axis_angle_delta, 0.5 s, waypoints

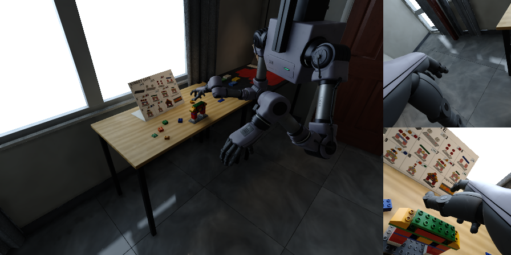R 363 -410 150, 8 -19 -98, 38 -90 21, 33, tips 67 61 102, 28 126 111, 5 92 127, -12 63 113, -28 45 89. L 460 340 288, 0 0 -100, -100 0 0, 96, tips 15 12 123, 26 -105 124, 5 -106 125, -16 -106 122, -40 -102 103. Base. Camera 777 843 789, -23 -80 -55, -96 28 -1

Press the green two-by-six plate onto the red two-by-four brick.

right position: 0.0 0.0 0.1; gripper: 1.1; thumb: -1.1 2.6 -1.7; index: -0.2 -2.2 1.4; middle: 0.0 1.1 -0.1; ring: -0.4 5.3 0.4; little: -1.3 6.5 0.7
left position: 0.0 0.0 0.0
base: 0.0 0.0 0.0
